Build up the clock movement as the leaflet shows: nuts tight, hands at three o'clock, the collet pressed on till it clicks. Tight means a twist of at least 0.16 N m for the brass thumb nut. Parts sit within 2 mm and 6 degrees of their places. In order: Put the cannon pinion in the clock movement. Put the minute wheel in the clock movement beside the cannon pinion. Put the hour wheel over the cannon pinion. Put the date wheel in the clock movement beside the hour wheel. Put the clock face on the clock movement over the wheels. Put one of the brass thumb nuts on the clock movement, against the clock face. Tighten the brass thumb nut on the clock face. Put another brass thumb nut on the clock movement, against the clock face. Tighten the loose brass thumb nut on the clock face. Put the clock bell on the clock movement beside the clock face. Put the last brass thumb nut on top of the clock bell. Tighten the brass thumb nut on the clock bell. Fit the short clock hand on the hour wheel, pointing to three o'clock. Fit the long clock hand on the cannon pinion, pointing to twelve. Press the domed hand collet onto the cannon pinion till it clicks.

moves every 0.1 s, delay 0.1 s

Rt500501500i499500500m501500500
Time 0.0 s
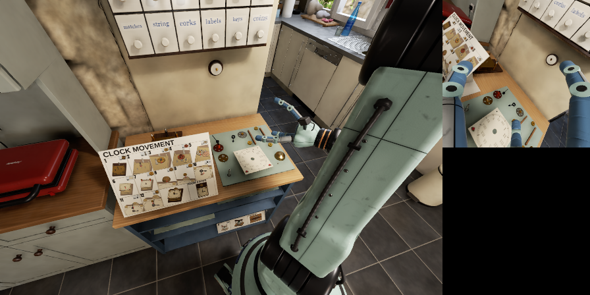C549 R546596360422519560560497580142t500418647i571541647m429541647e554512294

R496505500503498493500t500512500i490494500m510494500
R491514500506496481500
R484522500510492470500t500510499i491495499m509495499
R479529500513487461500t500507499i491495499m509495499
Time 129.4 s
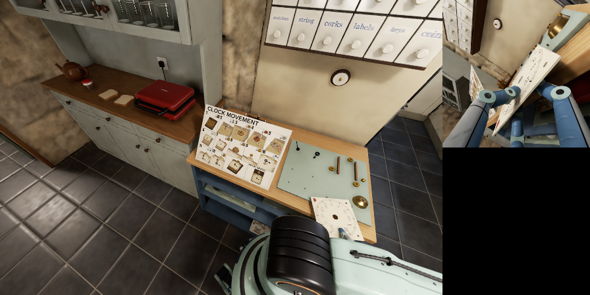C549 R619673295504486599504599514014t500500644i518514646m483513647e631596235

R501477499498499503500
R501480500499499503500
R501487500
R500495500500500501500
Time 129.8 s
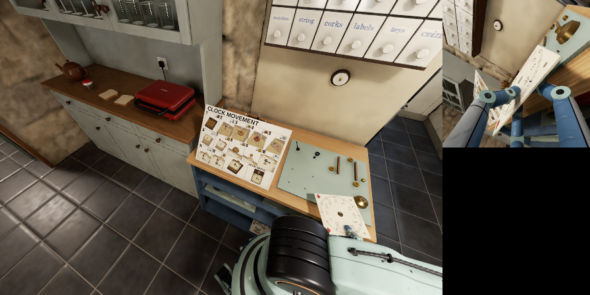C549 R619665295503489599500599511014t500500644i518514646m483513647e630586235

hold
hold
R502492507501498499500
R504482516500497499500
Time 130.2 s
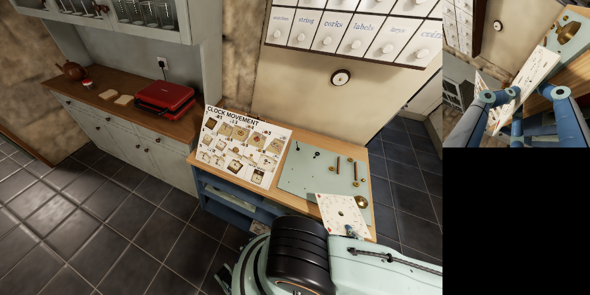C549 R620664296502489599500599511014t500500644i518514646m482513647e630584237

R505475524500496499500
R505472529500495499500
R505475534500495499500
R504479539500495499500
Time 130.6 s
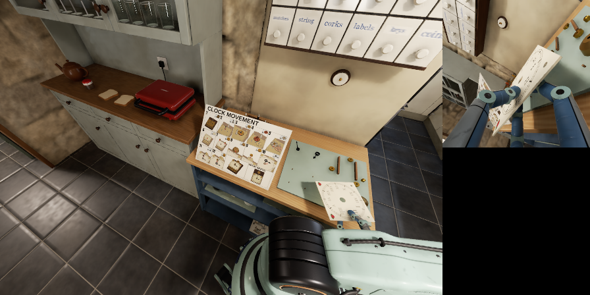C549 R622653308495490599501600510014t500500644i518514646m482513647e631572253

R502484545501495500500
R501489548501496500500
R501492548500496500500
R500494548500496500500
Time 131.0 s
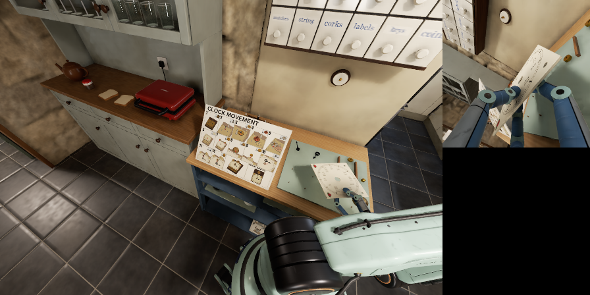C549 R622647329488491599501600510014t500500644i518514646m482513647e628567277

R499494549501496500500
R499494549501496500500
R498495549500495500500
R496495548499494499500
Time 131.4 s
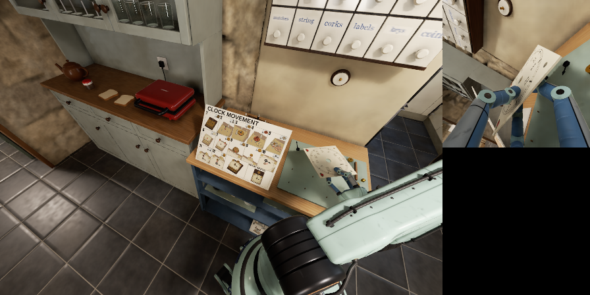C549 R621645351480491597500600510014t500500644i518514646m482513647e622565297

R493495548499493499500
R490496548499493500500
R487497547499492500500
R484497546500490500500
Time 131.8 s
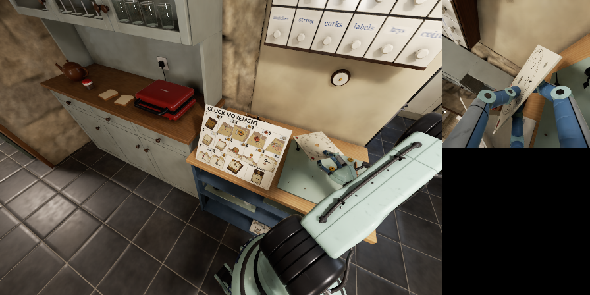C549 R616643372468493594500600508014t500500644i518514646m482513647e613563312

R481498545500488500500
R478499543500487500500
R476500540500487500500
R473500539500487500500
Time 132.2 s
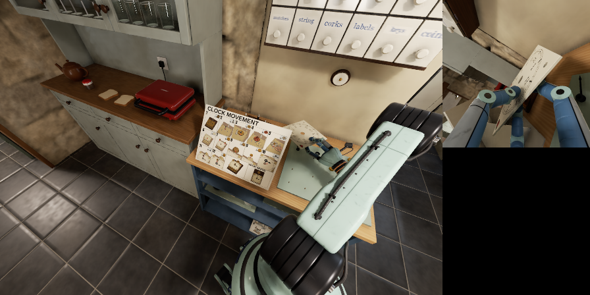C549 R606642391450493586498600507014t500500644i518514646m482513647e605567324

R471500537501486500500
R470501535501486500500
R469502531500487500500
R468501528500487500500
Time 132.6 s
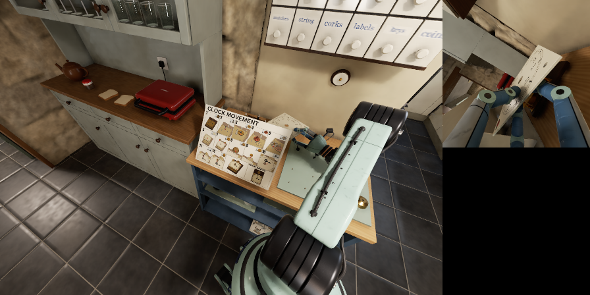C549 R592642406433493573497600507014t500500644i518514646m482513647e598572334

R467502526501487501500
R467502525501488501500
R467502523501490501500
R468502521501491501500
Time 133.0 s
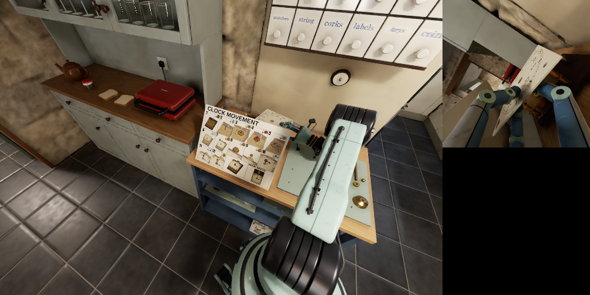C549 R577643417420491559495600507014t500500644i518514646m482513647e590580342

R471503518501493501500
R473503516501495501500
R474502514500496501500
R476502513500497500500
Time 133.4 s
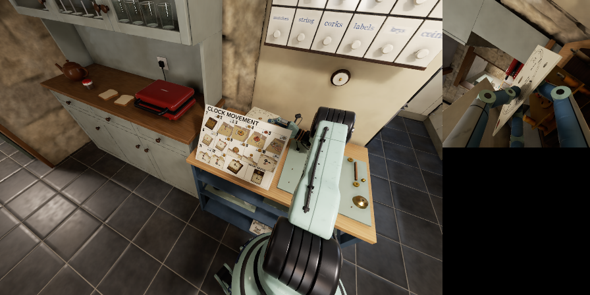C549 R564644424415490551493599507014t500500644i518514646m482513647e583585347

R479502511500498500500
R483502509500498500500
R490501505
hold
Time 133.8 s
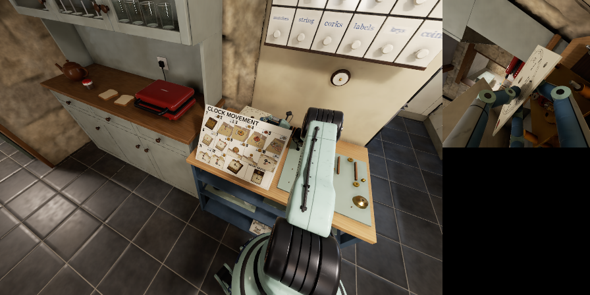C549 R557645428413491549493600507014t500500644i518514646m482513647e579587349

hold
hold
hold
R500505500501500502500
R500511499501500504500
